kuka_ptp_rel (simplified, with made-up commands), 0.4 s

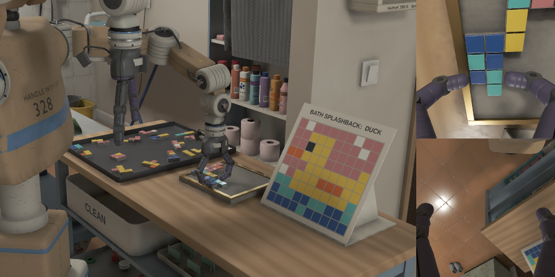R joints 155 29 -126 108 -76 51 67, 336 -270 357, 0 0 -100, 0 100 0, 126, tips 0 -74 146, 0 74 147. L joints 90 24 -112 69 -67 7 3, 468 267 24, 1 -3 -100, 69 72 -1, 40, tips 0 29 131, 0 -27 131. Torso joints 522. Base. Camera 563 -1319 688, -7 95 -32, 100 8 1

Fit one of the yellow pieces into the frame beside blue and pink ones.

L: PTP_REL {A1 4.60, A2 2.75, A3 0.73, A4 4.19, A5 -3.44, A6 1.76, A7 -2.89}
L: GRIP(42.2)
